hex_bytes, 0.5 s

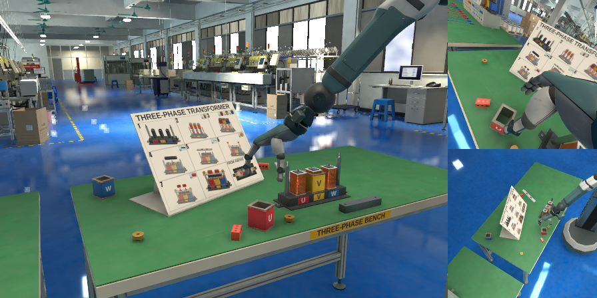R 98 275 894, -18 95 -24, -80 1 60, 81, tips 15 -1 125, 21 95 126, 4 95 126. Base. Camera 416, 0 23 97, 100 1 0

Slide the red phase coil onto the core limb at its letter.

7B38039F280D7EE7F227A800800800800800800800800800800800800
